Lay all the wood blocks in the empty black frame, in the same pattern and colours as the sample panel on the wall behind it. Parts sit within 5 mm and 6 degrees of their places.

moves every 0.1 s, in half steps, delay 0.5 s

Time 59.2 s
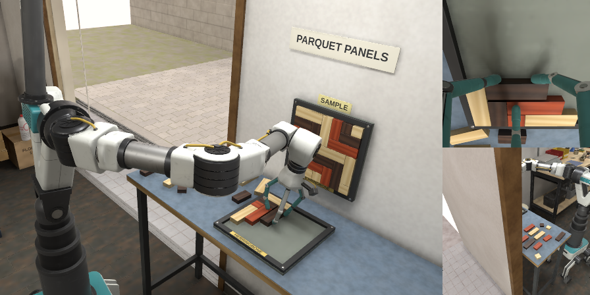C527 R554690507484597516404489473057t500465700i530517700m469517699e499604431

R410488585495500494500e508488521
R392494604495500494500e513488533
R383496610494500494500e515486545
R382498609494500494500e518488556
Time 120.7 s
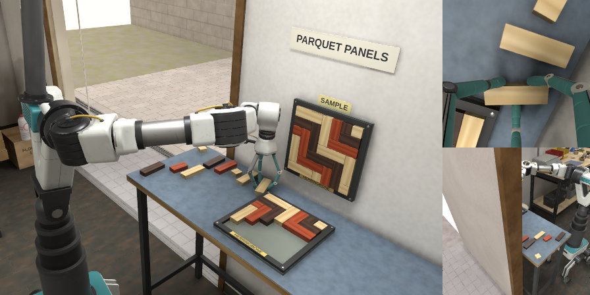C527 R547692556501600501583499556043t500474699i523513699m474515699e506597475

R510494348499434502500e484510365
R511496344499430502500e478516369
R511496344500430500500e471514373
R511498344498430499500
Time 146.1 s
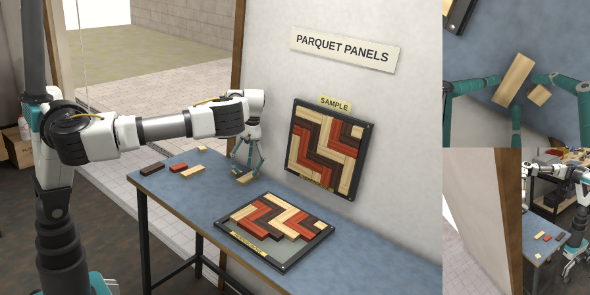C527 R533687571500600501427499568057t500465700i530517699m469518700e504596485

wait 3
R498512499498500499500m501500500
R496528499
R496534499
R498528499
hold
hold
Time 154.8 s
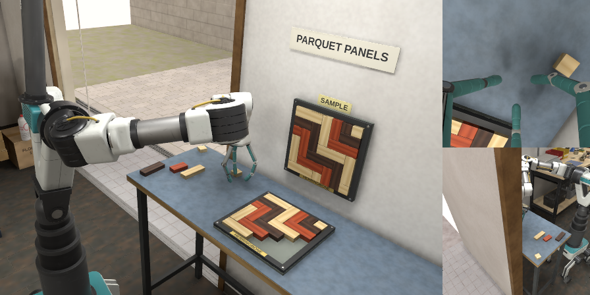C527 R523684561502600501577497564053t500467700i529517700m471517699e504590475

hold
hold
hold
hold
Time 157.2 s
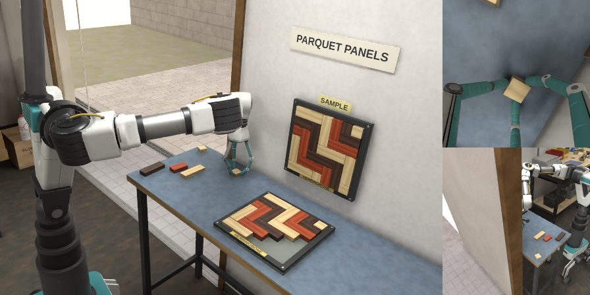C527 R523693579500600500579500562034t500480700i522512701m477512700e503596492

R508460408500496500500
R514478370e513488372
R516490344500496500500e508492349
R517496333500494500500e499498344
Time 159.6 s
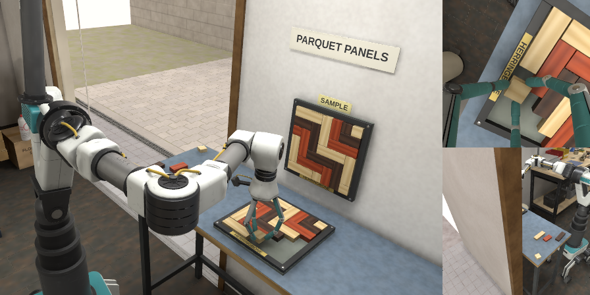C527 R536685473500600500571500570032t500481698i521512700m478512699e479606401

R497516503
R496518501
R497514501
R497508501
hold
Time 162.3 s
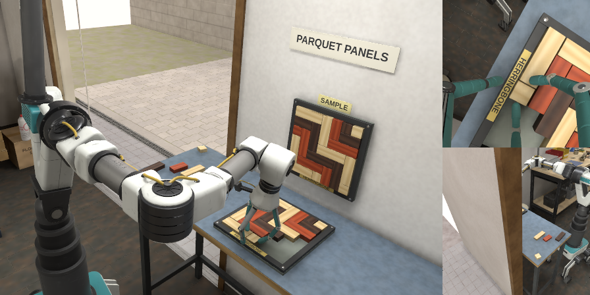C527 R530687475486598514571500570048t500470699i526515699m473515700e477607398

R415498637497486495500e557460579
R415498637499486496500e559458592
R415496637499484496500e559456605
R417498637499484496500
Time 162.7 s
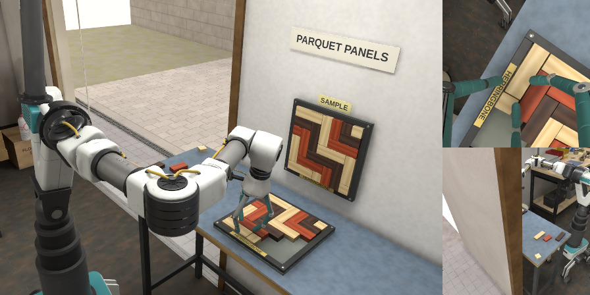C527 R523684488489599511567499574048t500470699i526515699m473515700e482603404

R417498637497484495500
R414498639497486495500e548468639
R414496639497486495500e540468647
R415496637499486496500e530470652
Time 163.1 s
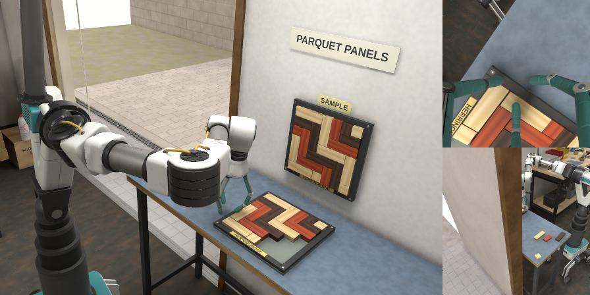C527 R511684508491599508561499579048t500470699i527515699m473515700e490598415

R417498637499486496500e520474655
R417498637497486495500
R416498639497486495500
R415498637497484495500
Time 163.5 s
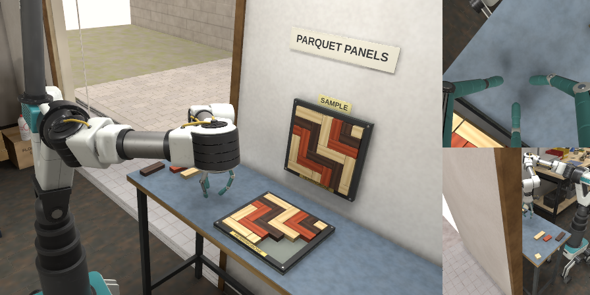C527 R496684534494600505553499585048t500470699i527515699m473515700e501589444

R420504628497484495500e478498650
R428510614497486495500e473502632
R445516588499488496500e474506603
R460518559499490497500
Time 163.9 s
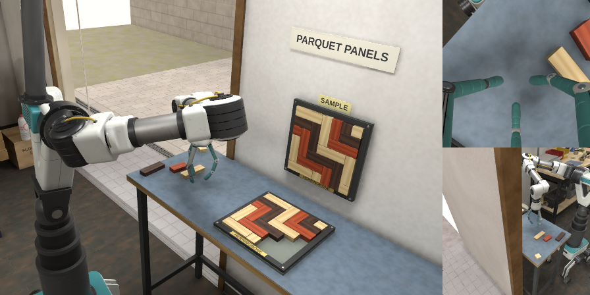C527 R483684557496600503546499589048t500470699i527515699m473515700e503585473

R480512531
hold
hold
hold
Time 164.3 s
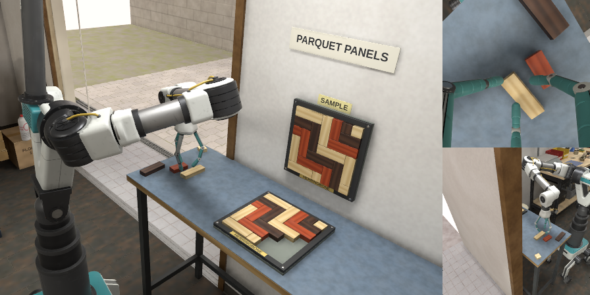C527 R471685576499600500539500592048t500470699i527515699m473515700e500584492

R498514499t500497500i503502500m497502500
R496530499t500496500
R496534499
R498528499
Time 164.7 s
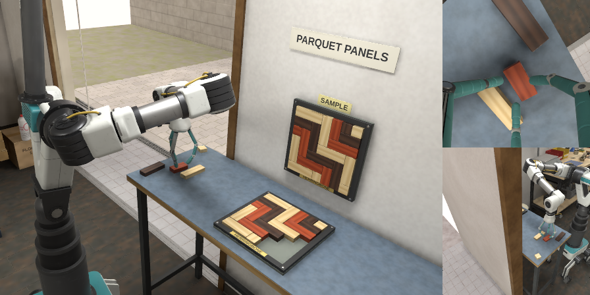C527 R467688583500600500535500594048t500470699i527515699m473515700e497586502

hold
R497506501
R497500501
hold
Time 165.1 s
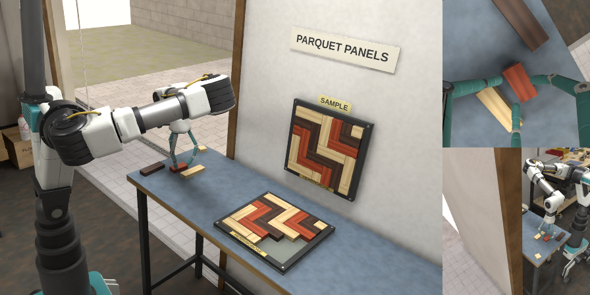C527 R467691583500600500535500594054t500466699i529517699m471517700e498588502

hold
Rt500504500i496498500m505498500
hold
Rt500504500i496497500m505497500
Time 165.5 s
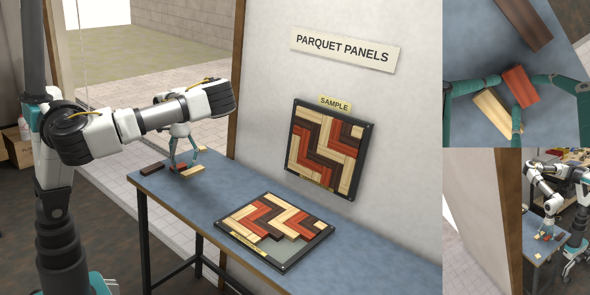C527 R467694583500600500535500594055t500466699i529517699m471517700e498589503

Rt500504500i496497500m503498500
Rt500499500i500499500m501499500
Rt500503499i494497498m506497498
R497486501t500503499
R497462501t500505499i493496498m507497498
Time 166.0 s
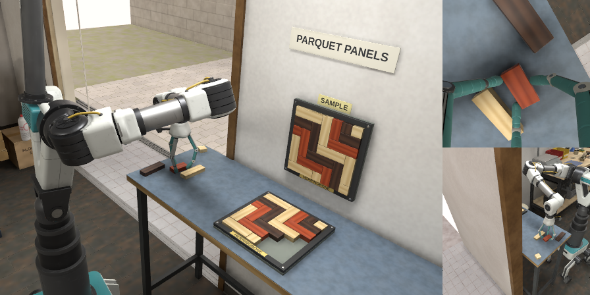C527 R467694583500600500535500594048t500469699i527516699m474515700e498589503

R502444492
R514438475m505499499
R534452446t500502500i493497499e516474430
R559470414500498500500e525484395
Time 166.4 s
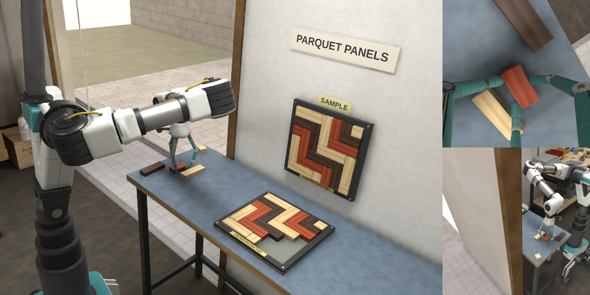C527 R467694583500600500535500594044t500471699i526515699m476512699e498589503

R577486388e526492372
R586494374500496500500
R587498370i493496498
R587500370m505500499
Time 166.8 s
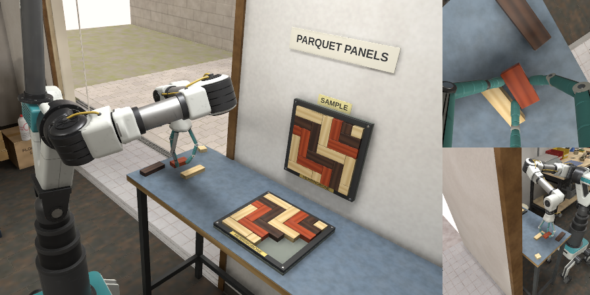C527 R468685581500600500535500594042t500473698i526515699m478511699e498586500

R589500371498498499500
R587498370498496499500e486516357
R587496370
R587496372
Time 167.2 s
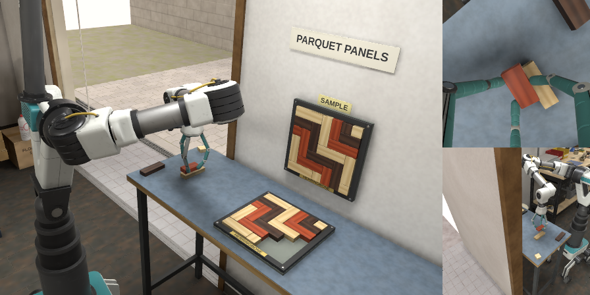C527 R483683560500600501533499594042t500473699i526515699m478511699e503584473

R587498370499498497500
R589498371499496497500e459534376
R587498370e456530387
R589498371
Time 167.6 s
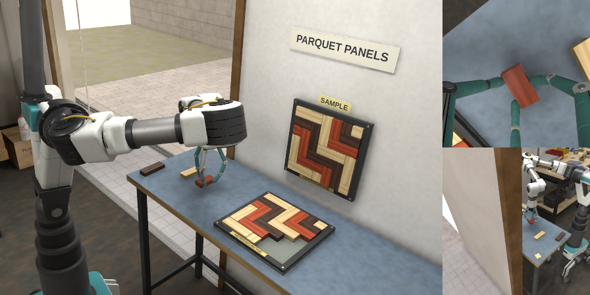C527 R499683538499600501531499595042t500473699i526515699m478511699e502587449

R588496373498498499500
R587496370498498499500m505501500
R587498370498496499500
R587498370
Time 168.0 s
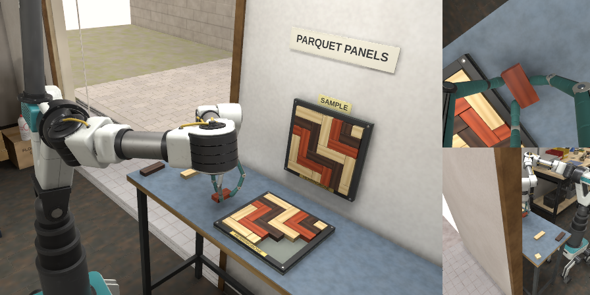C527 R514683516500600501530499595042t500473699i526515699m478511699e496593427

R583498375i493496499m504499499e466526449
R579500384498498499500e474518462
R564504405e481512475
R545510430499498497500e488512486
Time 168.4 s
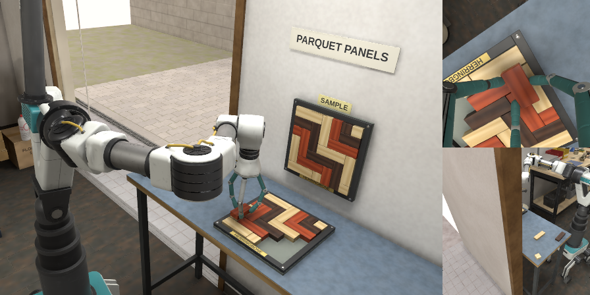C527 R528683497500600501529499596042t500473699i526515699m478511699e490597415

R528510458499498497500e494506492
R513506479
hold
hold
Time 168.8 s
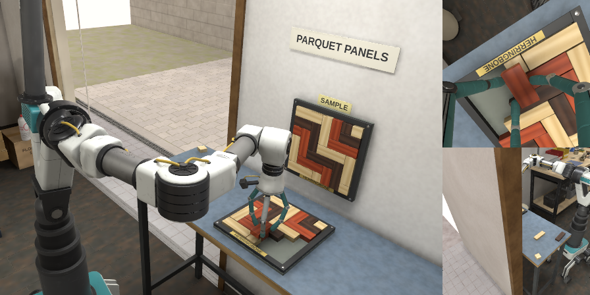C527 R543684474499600501527500596042t500473699i526515700m478511699e483603405

hold
hold
R497500503
R497504503
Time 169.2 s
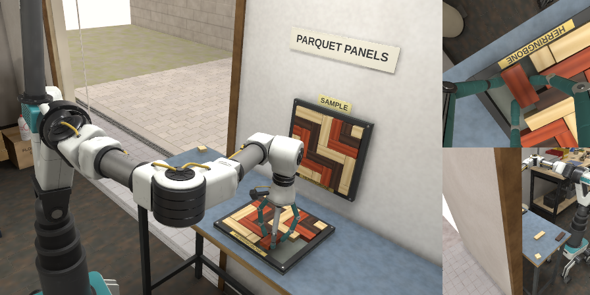C527 R547685469500600500526500596042t500473699i526515700m478511699e482604404

R497512503
R497518501
R497522501
R497522501m504500499
R496516501
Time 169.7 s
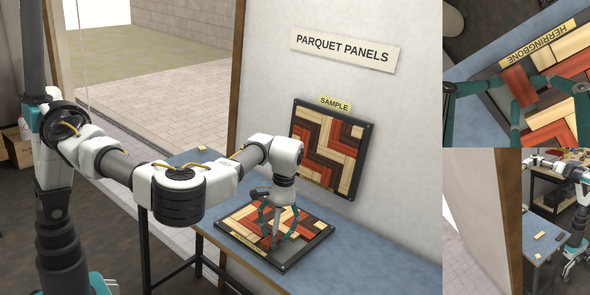C527 R547686469500600500526500596042t500473699i526515700m478511699e482604404

Ri493496498
hold
hold
hold
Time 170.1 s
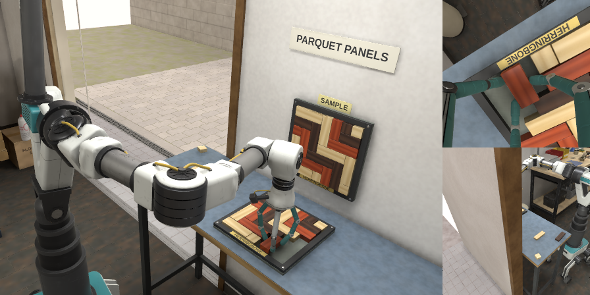C527 R547690469500600500526500596042t500473699i526515700m478511699e482604405

Rt500501500i497498500m502500500
R497498501t500501500i500500501m500500501
Rt500499500i501501500m499501500
R500498500501498503500t500498500m498501500
R501496498511500512500t500497500i501501499
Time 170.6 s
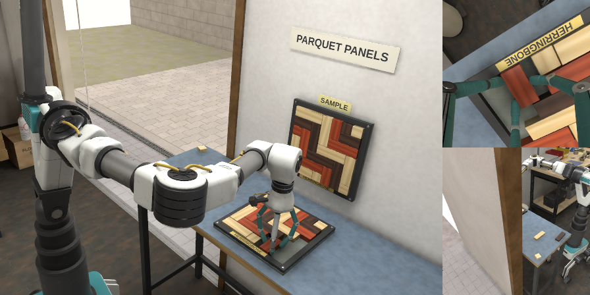C527 R547691469500600500526500596042t500473699i526515699m478511699e482604404

R501492496522500522500t500497500i502501500m497502500
R498490499528500526500
R491490508524500522500t500498500i501500500m496503500
R485490514517500514500m497503500
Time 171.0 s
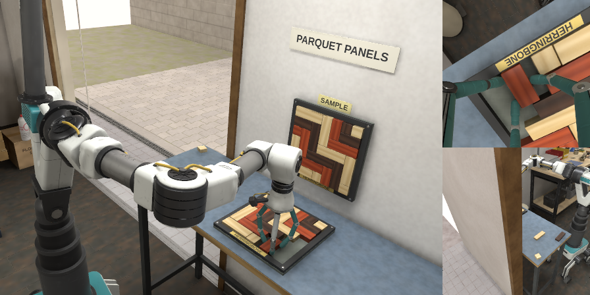C527 R547691469500600500526500597045t500472699i528516700m477511699e482604405

R482492517i499500500m498503500
R481496513t500499500
R486494510500500500500
R492482506495500496500
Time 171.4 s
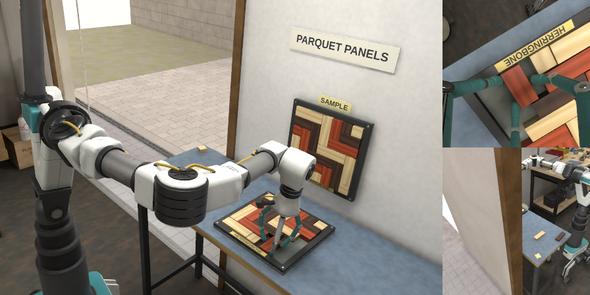C527 R547691470487598513527491596051t500468699i530517700m473514699e483604405

R491468508492500493500
R479464519
R464468535495500494500
R435480566497498497500e502494501
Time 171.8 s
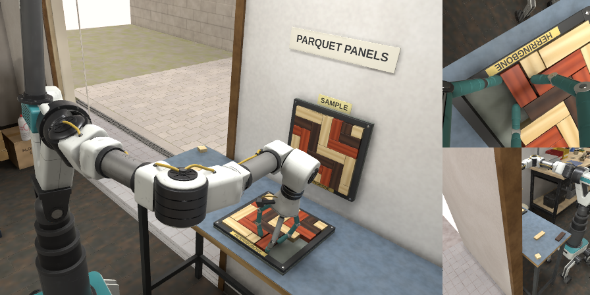C527 R544690472484597517527488596053t500467699i529517700m471516699e483604405

R407490594497498497500e509490511
R389494614497498497500e517486520
R380496621497498497500e524482531
R378496621497498497500e530478543
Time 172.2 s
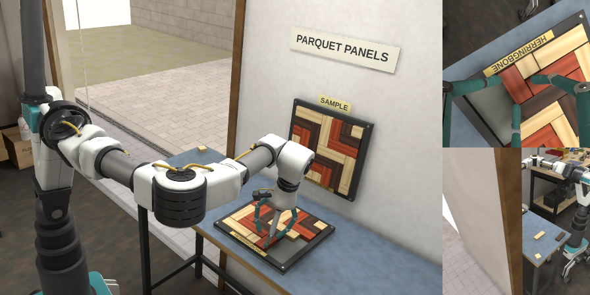C527 R542685475488598513527491596053t500467699i529517700m471516699e482604404

R378496621497496495500e537472556
R378498621497496497500e543464568
R378498621497498497500e547460582
R380496621497498497500e551462598
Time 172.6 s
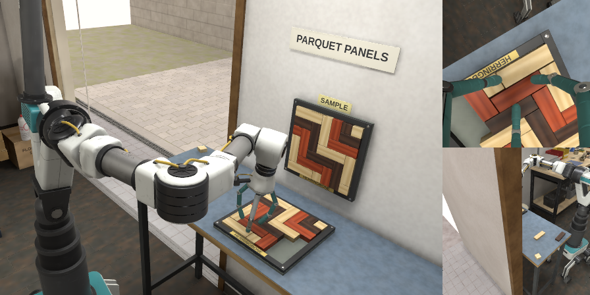C527 R526684492490599511526492596053t500467699i529517700m471516699e484602407

R378498621499498497500e549460612
R378498621499498497500
R380498621499498497500
R379498623497498497500e535466654
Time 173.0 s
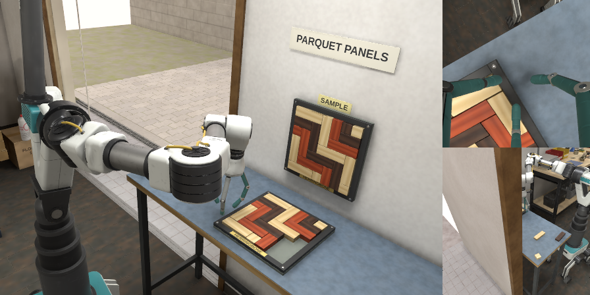C527 R506684512492599508524494597053t500467699i529517700m471516699e492595419

R377498623497498497500e525470667
R377498623497498497500e510468675
R378498621499498497500
R378498621499498497500
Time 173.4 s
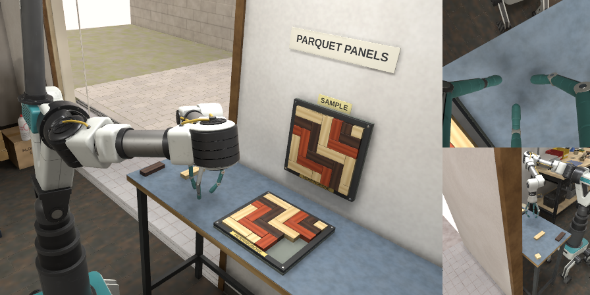C527 R486684532495600506522496597053t500467699i529517700m471516699e500588441

R380498620499498497500
R387504611497496497500e461492664
R399510600497496497500e457500644
R421516576
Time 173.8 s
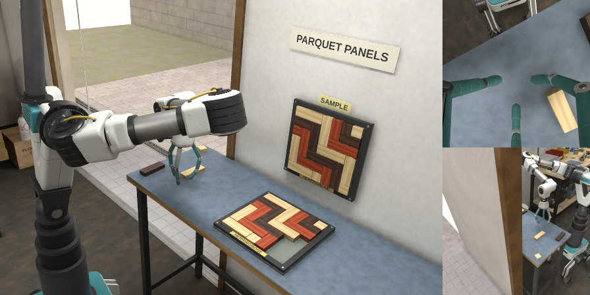C527 R466684553497600503521498598053t500467699i529517700m471516699e503582471

R444518551499498497500
R470512528
hold
hold
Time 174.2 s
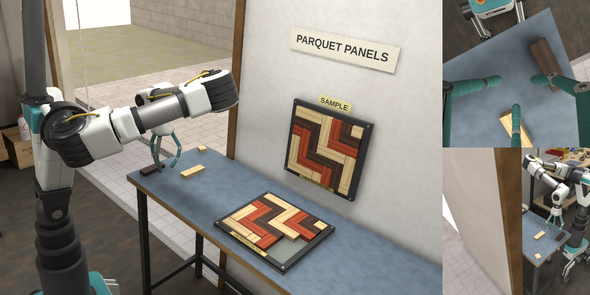C527 R450685570499600501520499598053t500467699i529517700m471516699e499581494

hold
hold
hold
R498514499t500499501i501501500m499501500
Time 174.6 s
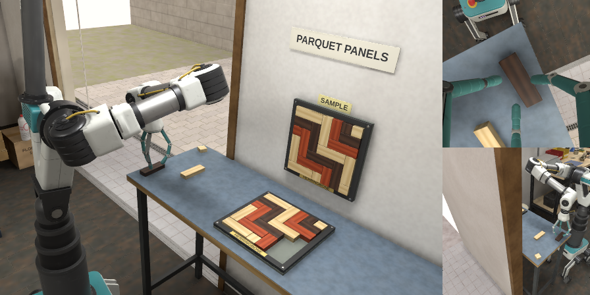C527 R441687579500600500519500598053t500467699i529517700m471516699e493582510

R498530499
R497534501t500499500
R497528501
hold
hold
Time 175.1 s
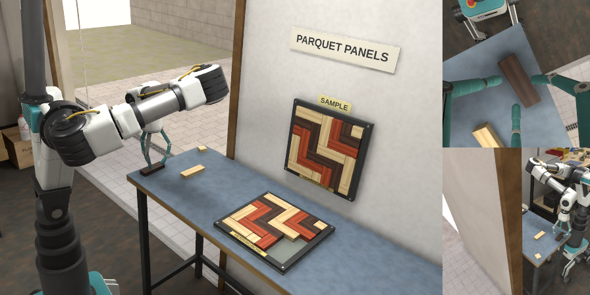C527 R441688579500600500519500598053t500467699i529517700m471516699e493582510

hold
hold
Rt500502500i497498500m502499500
Rt500505500i495497500m504497500
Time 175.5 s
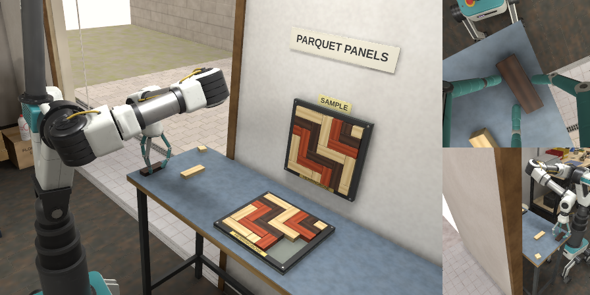C527 R441693579500600500518500598055t500466699i529517700m471517699e493586512

hold
Rt500505500i496497500m504498500
Rt500501500i497498499m502499500
Rt500504499i492495498m506497499
R497496501t500503499
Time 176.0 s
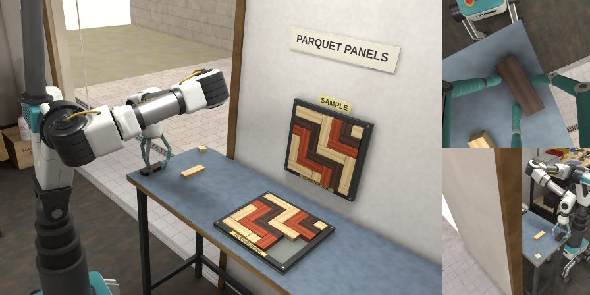C527 R441693579500600500518500598051t500468699i527516700m472516699e493586512

R497476501t500505499i492495498m507498498
R501452498m506500499
R513440485e505462466
R530444465
R562460438500502500500
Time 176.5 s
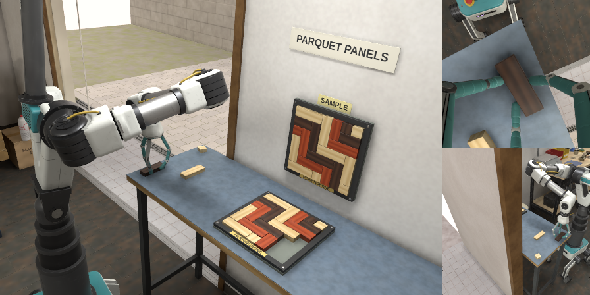C527 R441693579500600500519500598044t500471699i525515700m475513699e493586512

R590480409
R610492392e544504348
R615496383500502500500e535506335
R615498381t500502500m505502499e524510331
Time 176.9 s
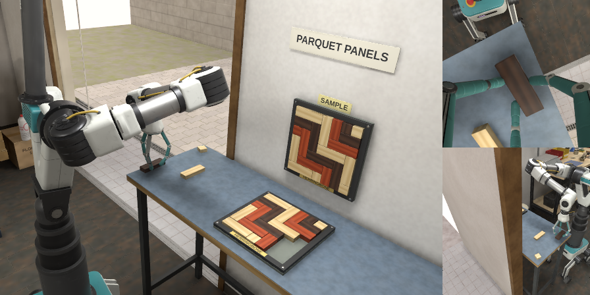C527 R442688578500600500519500598043t500473699i526515700m476512699e493583509

R615498381498502499500e513518332
R616500384498502499500e501522337
R616498384t500503499m504498499
R616496384499502497500
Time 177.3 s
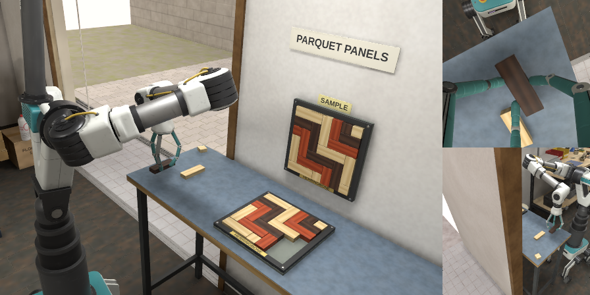C527 R458683563500600501520499598043t500473699i526515700m477512699e501580483

R616496384499504497500
R616498384e465536365
R616498384m505500499e459536376
R615498381e456538387
